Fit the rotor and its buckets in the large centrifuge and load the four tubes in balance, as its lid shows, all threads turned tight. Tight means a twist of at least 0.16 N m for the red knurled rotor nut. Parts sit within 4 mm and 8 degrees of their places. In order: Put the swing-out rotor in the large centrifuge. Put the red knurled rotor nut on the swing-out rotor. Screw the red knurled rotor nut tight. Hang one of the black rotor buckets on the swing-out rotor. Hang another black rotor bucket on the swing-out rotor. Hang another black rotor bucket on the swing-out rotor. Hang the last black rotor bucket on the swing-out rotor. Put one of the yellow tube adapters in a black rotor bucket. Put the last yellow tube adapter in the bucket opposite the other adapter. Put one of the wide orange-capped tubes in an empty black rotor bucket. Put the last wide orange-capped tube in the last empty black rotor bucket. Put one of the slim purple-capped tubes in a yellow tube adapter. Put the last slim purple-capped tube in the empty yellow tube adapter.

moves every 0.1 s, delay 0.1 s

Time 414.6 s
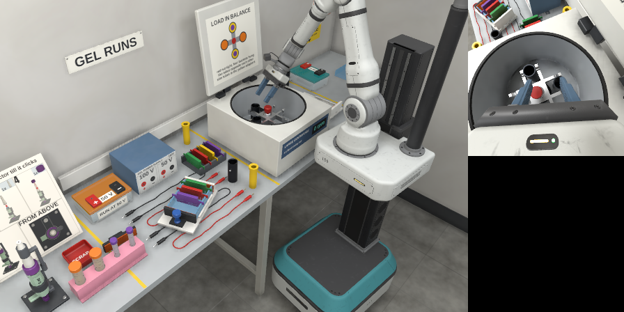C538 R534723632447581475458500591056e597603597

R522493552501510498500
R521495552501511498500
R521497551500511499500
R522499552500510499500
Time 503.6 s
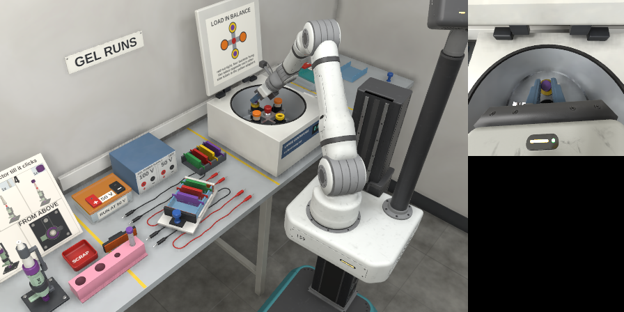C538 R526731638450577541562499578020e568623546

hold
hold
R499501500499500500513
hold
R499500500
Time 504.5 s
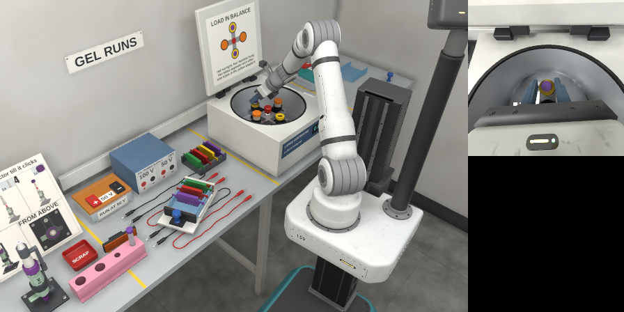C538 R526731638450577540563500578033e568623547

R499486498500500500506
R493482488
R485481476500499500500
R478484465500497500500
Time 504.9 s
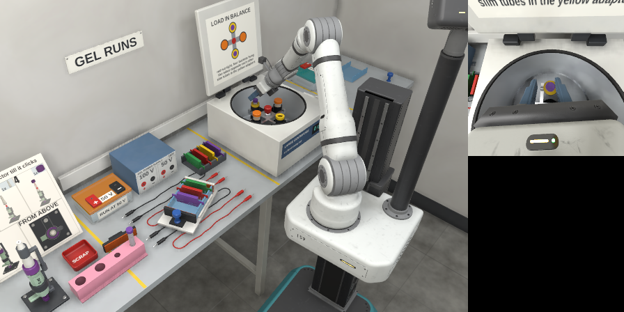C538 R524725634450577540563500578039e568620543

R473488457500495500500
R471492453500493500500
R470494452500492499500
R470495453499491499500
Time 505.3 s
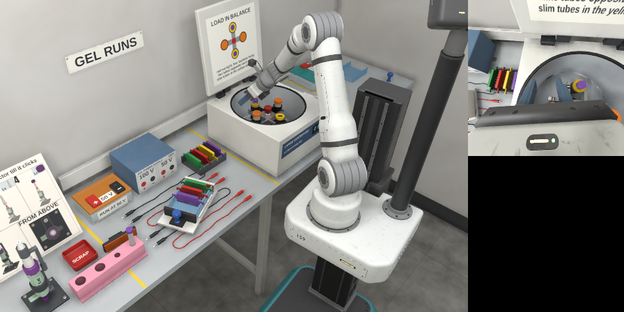C538 R513720616447577536556500583039e564612532

R470496453499489500500
R471497452499489500500
R471497452499489500500
R470498452500489500500
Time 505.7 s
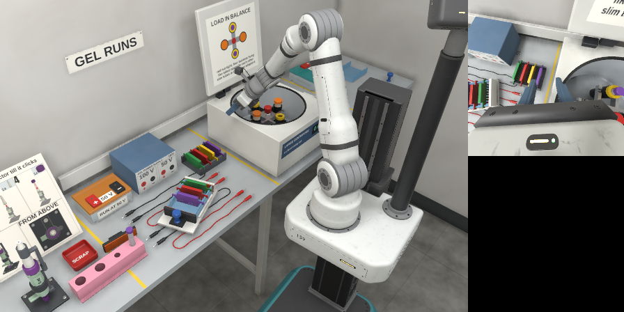C538 R500719596443578527543500590039e561607522

R471499452500490500500
R471500452499490499500
R471501452499489499500
R470501452499489500500
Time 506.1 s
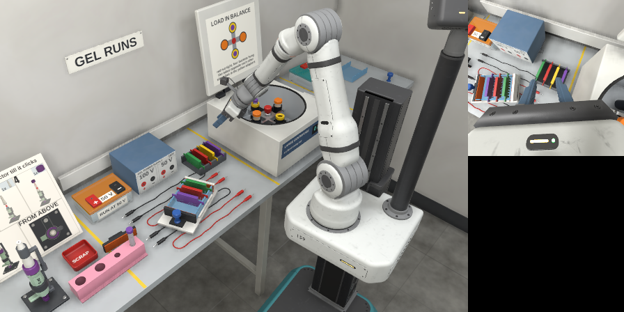C538 R485718572440578517527500596039e556604511

R471501452499489500500
R471501452500489500500
R471502452500489500500
R471502452499490500500
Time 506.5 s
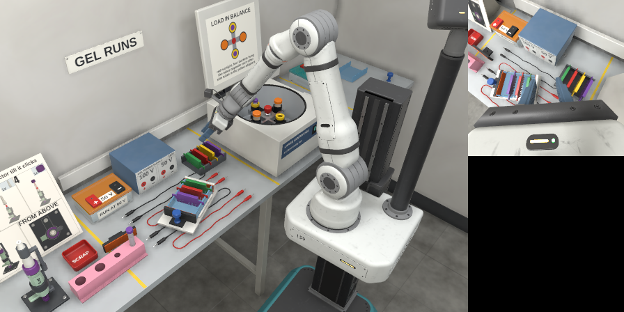C538 R472719551438578507511500599039e552603505

R472502453499490500500
R472503453500490500500
R471503452500489499500
R471503452499489499500
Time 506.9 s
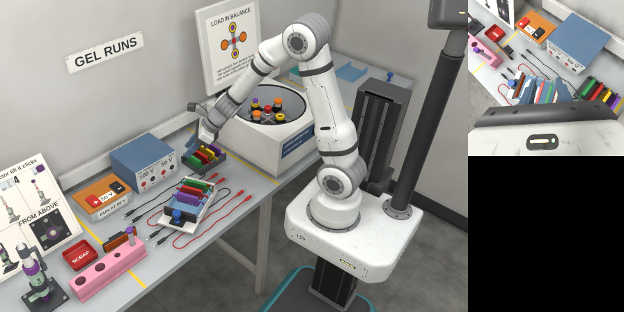C538 R461720533438579499498500600039e548603501

R472504453499489500500
R472505453500490500500
R471505453500490500500
R471505452500489500500
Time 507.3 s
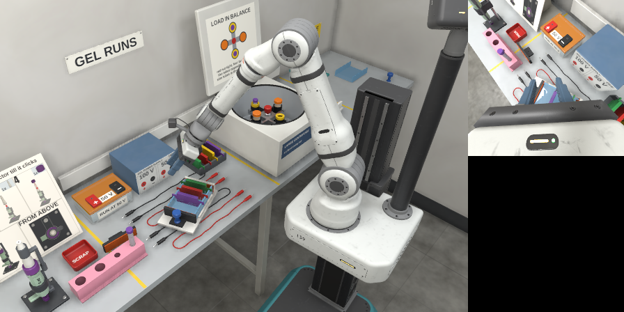C538 R449722513440580490483500598039e541605496

R472506453499489500500
R472507454500490500500
R471509454500490500500
R471511454500491500500
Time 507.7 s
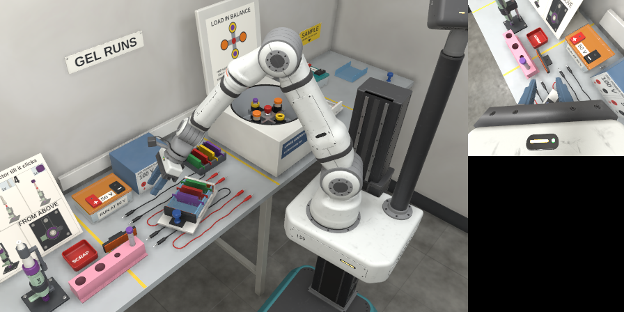C538 R437725492443580481468500595039e531608490

R472513456499493500500
R475516462500496500500
R479518471500497500500
R486516482
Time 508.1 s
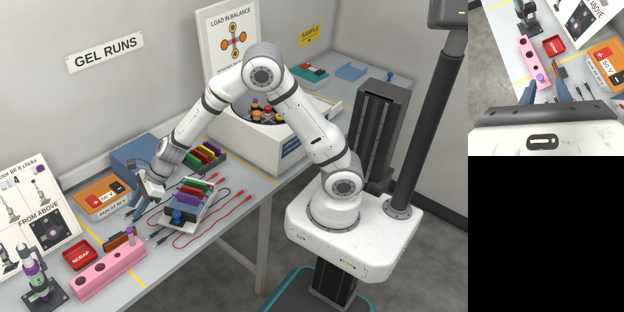C538 R424733473446580475459500591039e518617483

R492513491
R497507497
hold
hold
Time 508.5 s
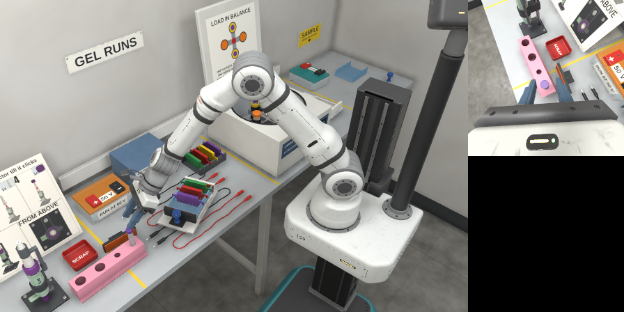C538 R422736471446580475458500591039e515619482

hold
hold
R501503499
R501508497
R500513496
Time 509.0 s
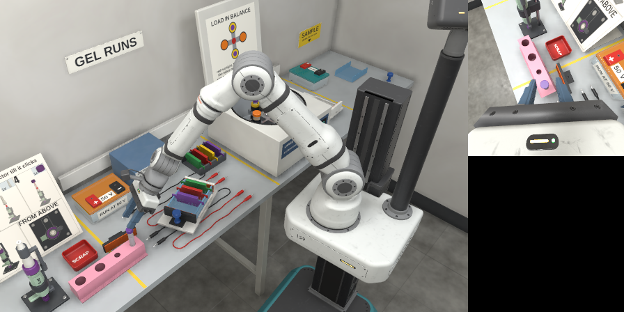C538 R422737471446580475458500591039e514619482

R498516497
R497514498
R497510498500500500479
R498505499
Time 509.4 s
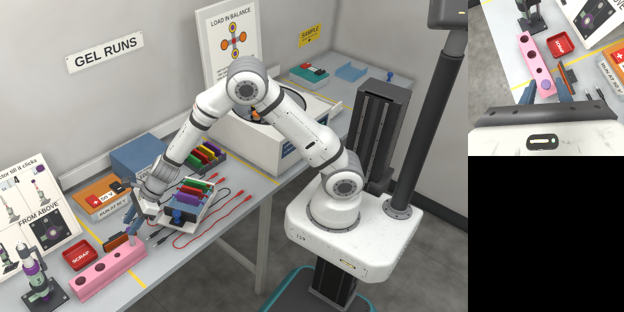C538 R421743469446580475458500591039e511623481

R499503499
hold
R500500500
hold
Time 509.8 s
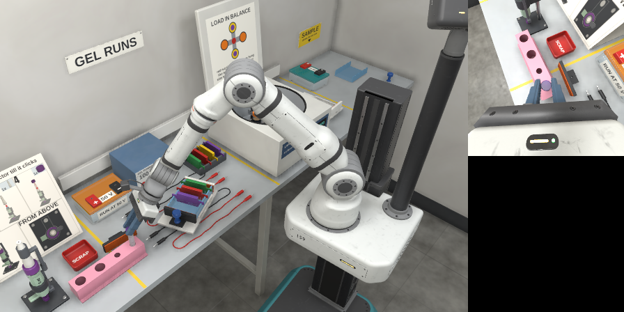C538 R421744469445580475458500591020e509624481

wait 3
R500493500
R500485500
R500474500
R501467502
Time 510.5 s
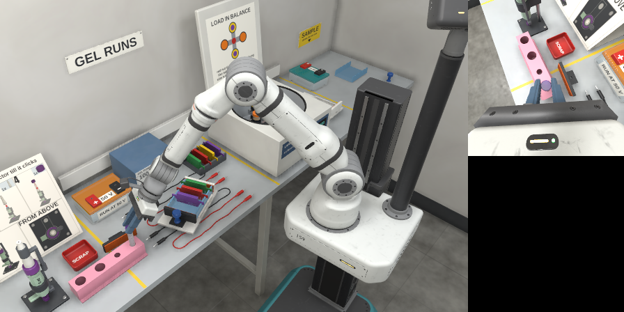C538 R421741469446580475458500591020e511622481

R507464509500501500500
R516465518500502500500
R525470528500504500500
R531476535500506500500
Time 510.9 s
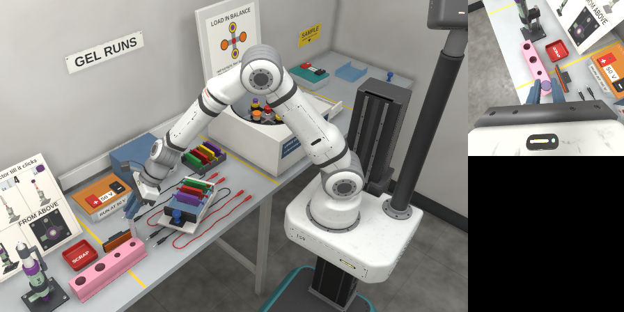C538 R425725474445580476460500592020e525611483

R534481538500509500500
R535483540500512500500
R535485541501513500500
R535485541501514500500
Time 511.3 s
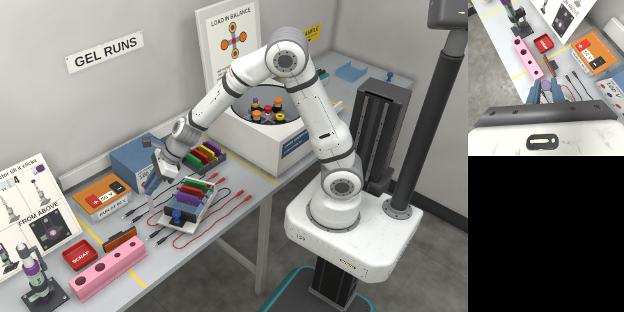C538 R438718489442580483472500596020e537605486

R535486541500515500500
R536486541500515500500
R536487542500514499500
R536487542500514499500
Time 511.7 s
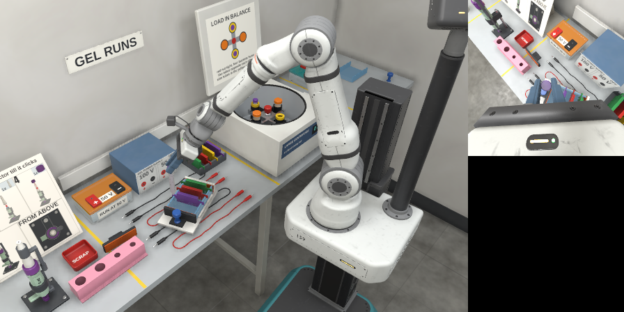C538 R454711506439579495493500600020e552599487

R536487542501515500500
R536487542501515500500
R536488542500515499500
R536488543500515499500
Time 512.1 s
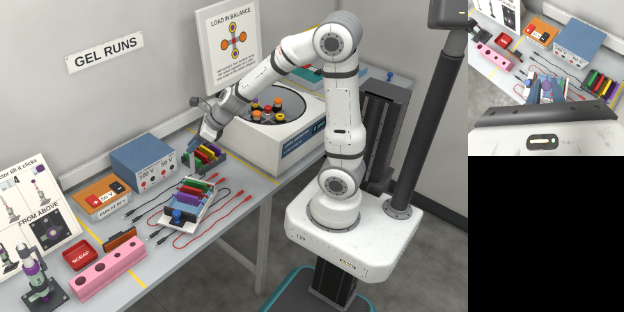C538 R469705524440580508514500599020e565596486

R536488543501514500500
R536489542501514500500
R537490543500515500500
R537490543500515499500
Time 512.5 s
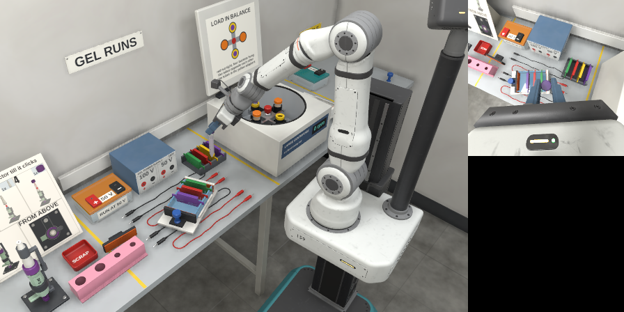C538 R487699544444580522536500593020e575595482

R537490543501515499500
R537491543501515500500
R538492543500515500500
R538493544500515499500
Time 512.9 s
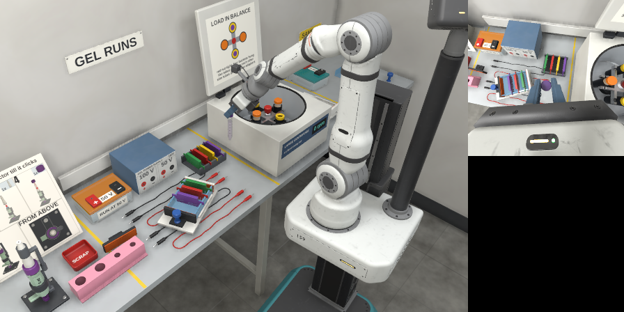C538 R501696560449580532553500584020e577595481

R538495544501514499500
R538497544501514500500
R539499544501515500500
R539501544500515499500
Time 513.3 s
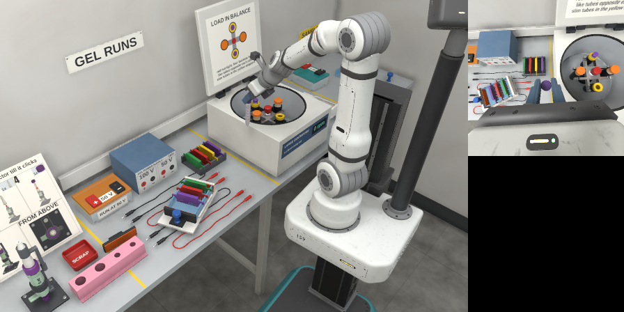C538 R518693578457580542570500572020e577595484

R538504543500515499500
R538507543501514500500
R538510542501512500500
R537513541500510499500
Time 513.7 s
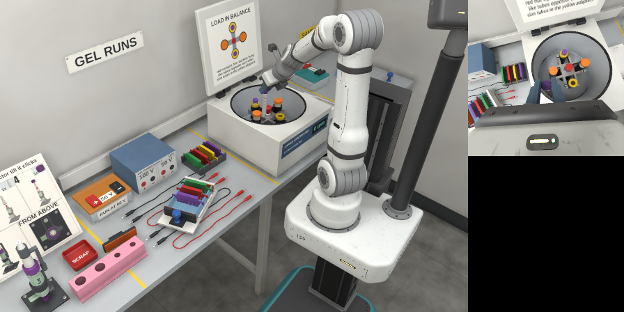C538 R537695598467580551585500553020e576597496

R532517536500507499500
R526519529500504500500
R517517519
R509513510501501499500
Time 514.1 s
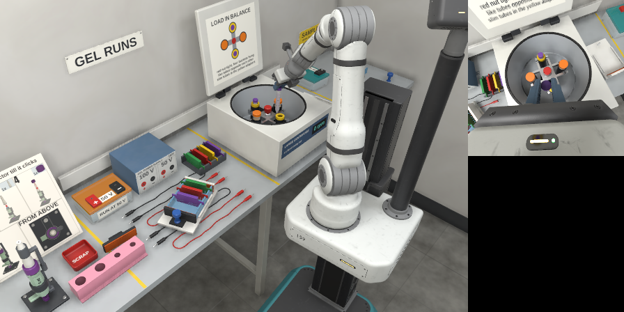C538 R548701611472580553589500546020e576599506

R503508503
hold
hold
hold
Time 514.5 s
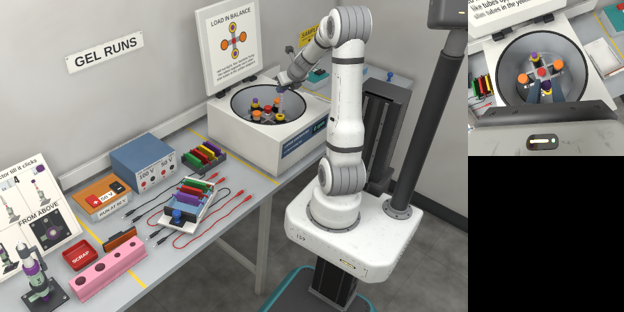C538 R551705614473580554589499545020e576600510

R500502501500500501500
R500505502
R500508501
R500511500499499500500
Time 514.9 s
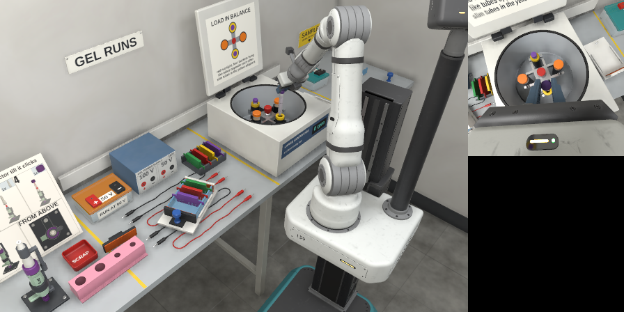C538 R551707614472580554589500546020e576601512

R500516499
R500521500500500500500
R500525500
R500528500
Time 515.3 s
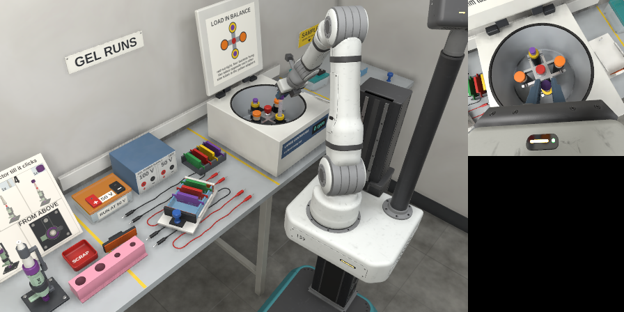C538 R551714614472580553589500546020e576603516

R501530500
R501529499
R500523499
R500517499
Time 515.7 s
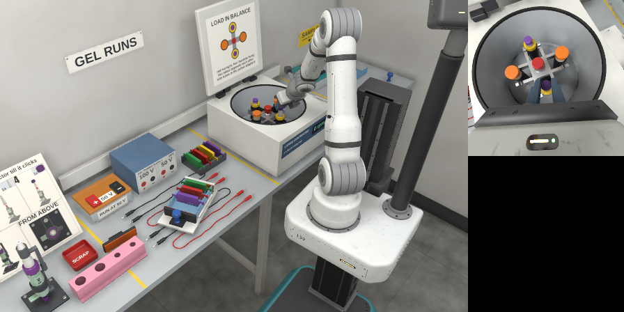C538 R551727615472580553589500546020e575607525

R500511500
R500508500
hold
hold
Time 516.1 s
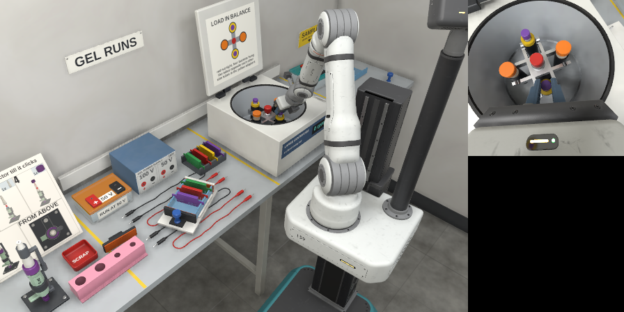C538 R551731615472579554589500546020e574609529

hold
R500501500499500500513
R500500500
hold
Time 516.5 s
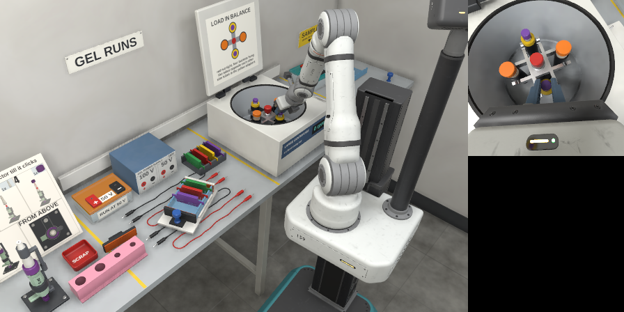C538 R551731615472580553589500546020e574609529

R499499500
R500498500
R500497500
R500493500
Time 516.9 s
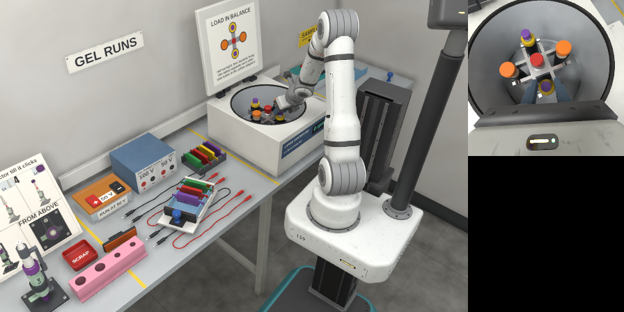C538 R551731615472580553589501546033e574609529

R500487500500500500537
R498476499
R497467498
R494459496501500500500
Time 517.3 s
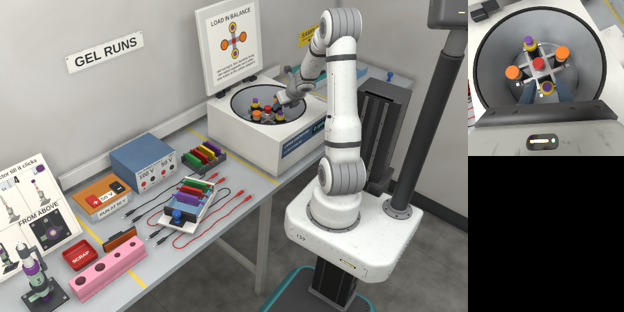C538 R551723614472580553589501546044e574607524

R492456495
R492460495
R494468495
R496478497
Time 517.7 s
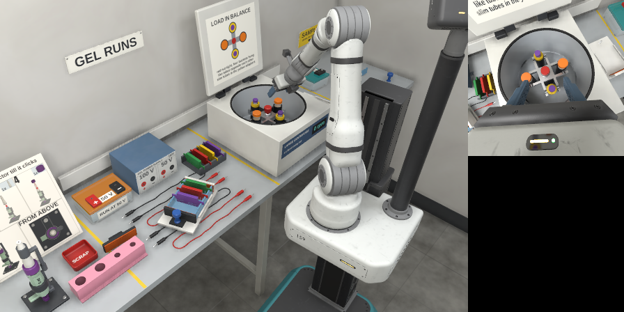C538 R548706612472580554589500546070e575601511

R497485498
hold
R499498500
R500500500
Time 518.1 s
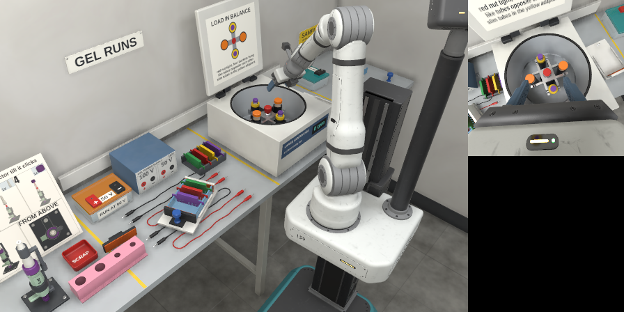C538 R547700611472580553589500546070e575599506

hold
hold
hold
hold
